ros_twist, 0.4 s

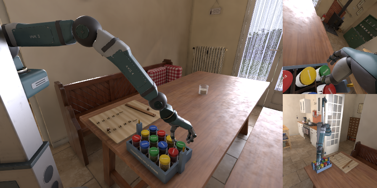R -6 -694 845, 0 -1 -100, -12 -99 1, 51, tips 15 14 125, 24 79 126, 6 80 125. Base. Camera -525 -482 1303, 92 -6 -39, -7 -100 -2

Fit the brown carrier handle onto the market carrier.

twist: {linear: {x: 0.202, y: 0.009, z: 0.019}, angular: {x: -0.01, y: 0.04, z: 0.37}}
gripper: {position: 0.040}
thumb: {thumb_x: 0.000, thumb_y: 0.010, thumb_z: -0.001}
index: {index_x: -0.001, index_y: -0.012, index_z: -0.001}
middle: {middle_x: 0.000, middle_y: -0.006, middle_z: 0.000}
cmd_vel: {linear: {x: 0.000, y: 0.000}, angular: {z: 0.000}}
